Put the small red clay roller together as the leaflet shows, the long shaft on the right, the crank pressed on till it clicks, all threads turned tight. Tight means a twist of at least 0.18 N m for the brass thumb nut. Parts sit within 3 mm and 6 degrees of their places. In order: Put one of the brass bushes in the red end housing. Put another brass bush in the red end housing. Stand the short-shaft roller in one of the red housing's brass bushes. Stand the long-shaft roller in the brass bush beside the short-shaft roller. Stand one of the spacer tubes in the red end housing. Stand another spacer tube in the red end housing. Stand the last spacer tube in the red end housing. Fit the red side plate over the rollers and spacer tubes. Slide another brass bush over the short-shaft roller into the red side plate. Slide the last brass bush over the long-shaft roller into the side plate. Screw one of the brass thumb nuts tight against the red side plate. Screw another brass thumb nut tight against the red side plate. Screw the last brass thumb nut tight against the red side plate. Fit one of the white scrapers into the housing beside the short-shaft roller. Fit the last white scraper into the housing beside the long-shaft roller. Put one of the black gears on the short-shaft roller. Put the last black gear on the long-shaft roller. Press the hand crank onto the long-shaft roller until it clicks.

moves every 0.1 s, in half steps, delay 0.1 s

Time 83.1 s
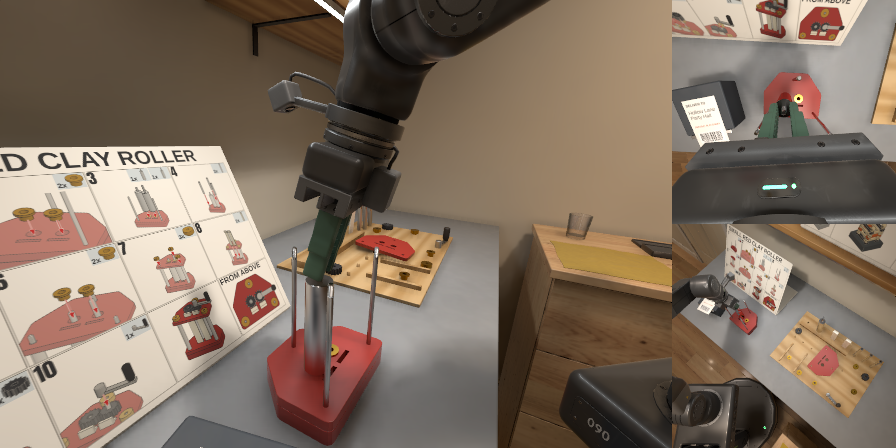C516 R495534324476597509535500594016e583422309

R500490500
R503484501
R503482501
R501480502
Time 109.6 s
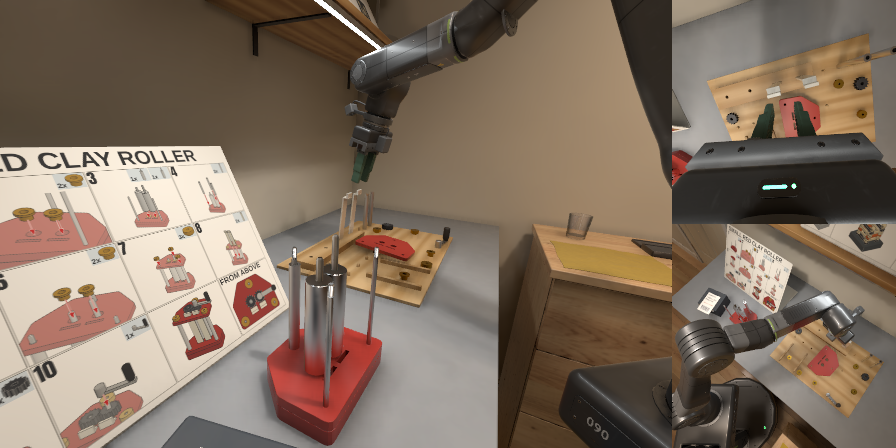C516 R515526448480597516561500579028e571439360

R533502629503512501500
R531508621503512501500
R527514611501512502500
R520528583500510500500
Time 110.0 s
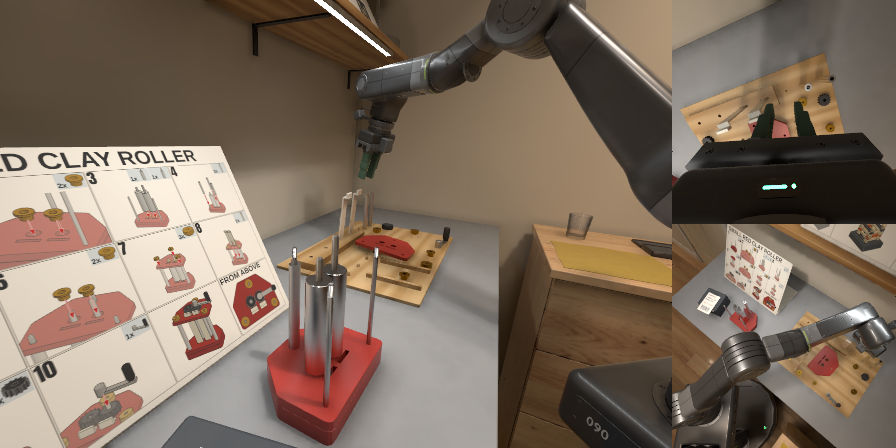C516 R521528475481597517568500573028e569454378

R514536552502506499500
R506532522
R503520505
R501510497
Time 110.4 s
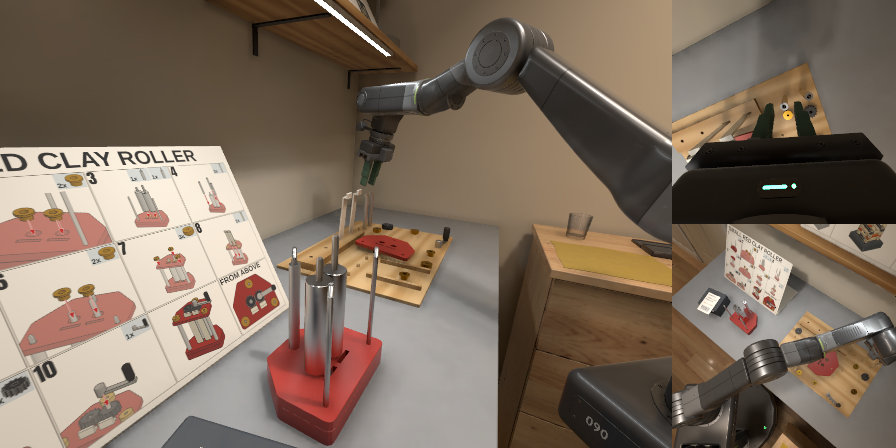C516 R523535486482597518571500571028e567466388

hold
hold
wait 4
R501496497
hold
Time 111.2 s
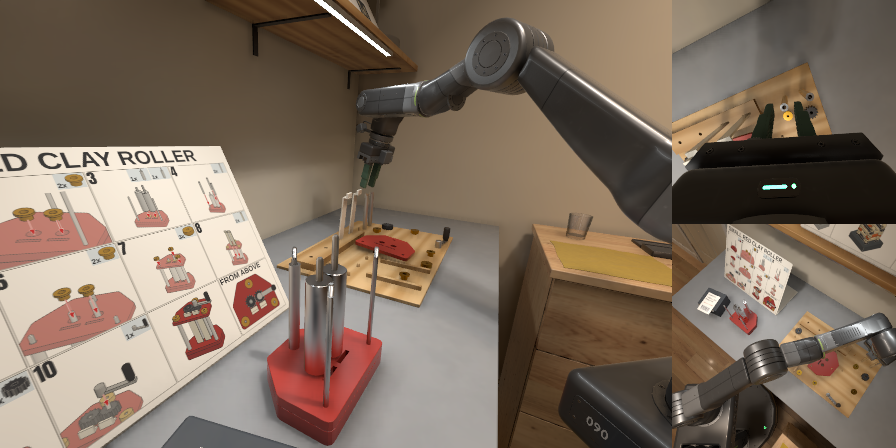C516 R523536485482597518571500571028e567466388

R501498497
hold
R501500497
R501510497
R501520497
R502534499
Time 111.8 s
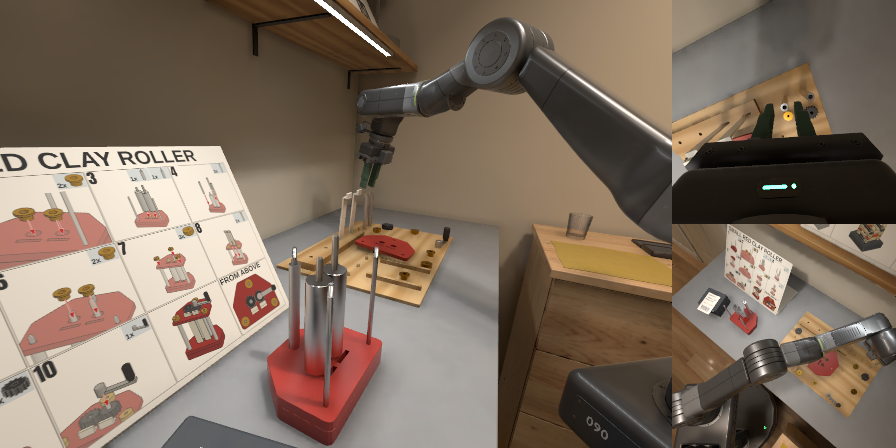C516 R523536485482597519571500571028e567466388

R502538499
R502532499
R501522497501500502472
R501512497
